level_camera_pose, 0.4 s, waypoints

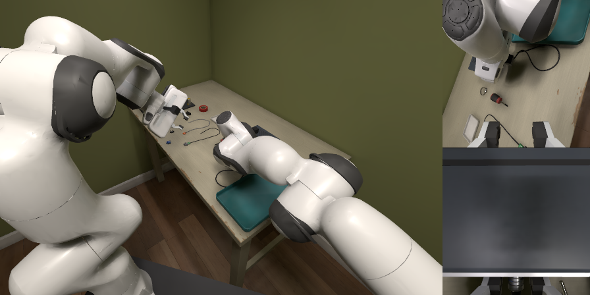R 121 674 787, 40 87 30, 60 0 -80, 27. L -156 466 722, 76 65 1, -45 54 -71, 32. Camera 725, 0 64 77, 100 0 0
R530668447540587530560500420027 L461616431576565501455554429032

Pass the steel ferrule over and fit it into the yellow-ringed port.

R531668447540587530560500420000 L461616430
